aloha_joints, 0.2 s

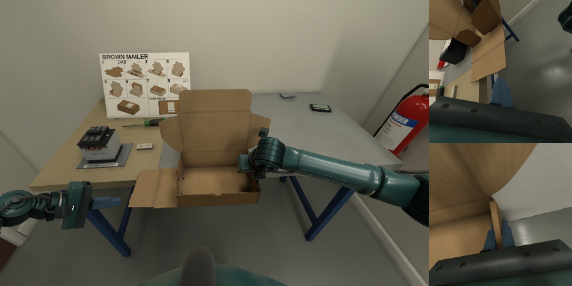R joints 57 41 -75 110 -144 79 -111, 510 -154 885, 52 -1 -85, -2 -100 -1, 9. L joints 10 71 -35 102 -59 38 -138, 428 270 863, 38 -72 -58, -63 26 -73, 0. Torso joints 417. Base. Head -4 41. Camera 112 -5 1354, 75 -5 -65, -7 -100 0
[0.178, 1.240, -0.615, 1.788, -1.033, 0.664, -2.400, 0.00, 0.999, 0.714, -1.306, 1.917, -2.520, 1.377, -1.934, 0.08, 0.417, 0.000, 0.000, 0.000, -0.069, 0.715]

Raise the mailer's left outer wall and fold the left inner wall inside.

[0.169, 1.135, -0.654, 1.709, -1.077, 0.645, -2.462, 0.00, 0.993, 0.713, -1.307, 1.906, -2.509, 1.369, -1.936, 0.00, 0.417, 0.000, 0.000, -0.001, -0.070, 0.714]
